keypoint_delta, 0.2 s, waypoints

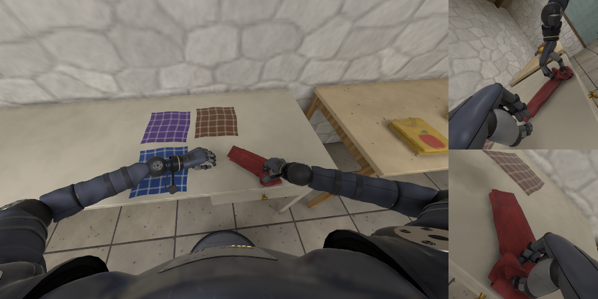R 204 632 301, 1 100 -3, -22 3 98, 20, tips 15 28 125, 21 63 126, 4 64 126, -12 64 122, -27 73 110. L -58 576 320, 48 85 22, -77 53 -36, 8, tips 15 -35 124, 21 -58 125, 4 -58 125, -12 -59 122, -28 -61 109. Base. Head -5 55. Camera 1454, 0 82 57, 100 0 0

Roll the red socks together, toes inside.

R500499500499500505501500496t500504499i500500500m500499500r500501500l499493499 L500500500t500500500m500500500l500500500 B500500500
